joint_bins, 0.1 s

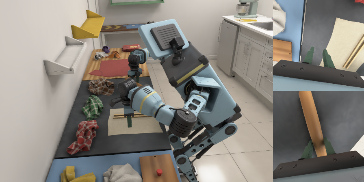R joints 128 71 -86 129 94 -95 112, 410 -316 824, -1 -2 -100, -81 -59 2, 36. L joints 137 64 -82 109 -79 106 -133, 478 345 919, 0 0 -100, 0 -100 0, 30. Torso joints 264. Base. Camera 478 1293 1600, -4 -88 -46, -100 7 -4

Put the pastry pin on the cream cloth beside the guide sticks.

128 128 128 128 128 128 128 70 128 128 128 128 128 128 128 70 128 128 128 128
